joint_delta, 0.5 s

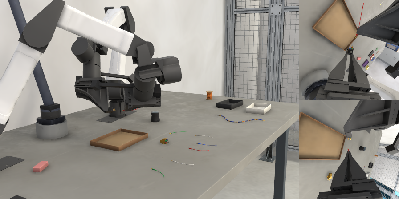R joints 42 31 84 58 42 11, 256 57 98, -44 61 -66, -37 54 75, 1. L joints 79 -24 140 29 103 -71, 193 39 98, 33 -51 -79, 45 -65 61, 10. Camera 811 -825 340, -46 86 -20, 88 47 -2

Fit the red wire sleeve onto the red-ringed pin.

R512494504520496485499 L500500500500500500490
